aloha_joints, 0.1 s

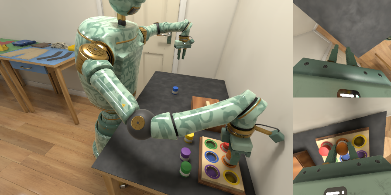R joints 73 30 -40 70 93 -125 64, 655 -304 858, 16 0 -99, 2 -100 1, 33. L joints 96 88 -72 127 140 -123 23, 375 396 949, -1 0 -100, -86 -51 1, 24. Torso joints 228. Base. Camera 464 -676 1298, -26 79 -56, 95 32 1
[1.680, 1.541, -1.261, 2.221, 2.435, -2.152, 0.399, 0.22, 1.279, 0.532, -0.696, 1.220, 1.622, -2.185, 1.110, 0.30, 0.228, 0.000, 0.000, 0.000]

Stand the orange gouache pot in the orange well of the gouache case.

[1.679, 1.541, -1.261, 2.221, 2.435, -2.152, 0.399, 0.22, 1.273, 0.533, -0.696, 1.222, 1.615, -2.178, 1.104, 0.26, 0.228, 0.000, 0.000, 0.000]
